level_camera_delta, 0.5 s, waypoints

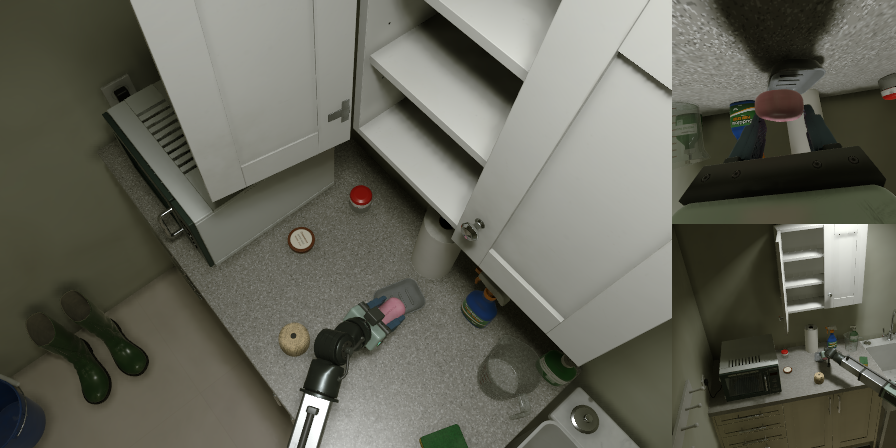R 136 1264 393, 61 58 53, -66 0 75, 53. Camera 1354, 1 90 44, 100 -1 0

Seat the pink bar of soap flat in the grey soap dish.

R512510515501537499491
